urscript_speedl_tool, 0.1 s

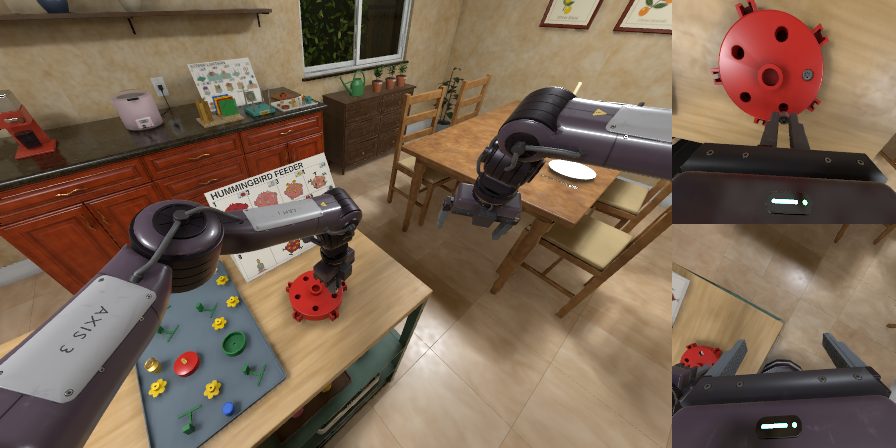R 303 396 430, 9 96 28, 95 1 -32, 110. L -5 601 414, 0 100 0, 65 0 76, 14. Base. Camera 679, 0 66 75, 100 0 0

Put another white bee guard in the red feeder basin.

speedl(in_tool([-0.001, -0.003, -0.002, 0.00, 0.00, 0.00]), a=5) # right
rq_move(0) # right
speedl(in_tool([0.002, 0.000, 0.012, 0.00, 0.00, 0.00]), a=5) # left
rq_move(227) # left
set_base([0.000, 0.000, 0.00])
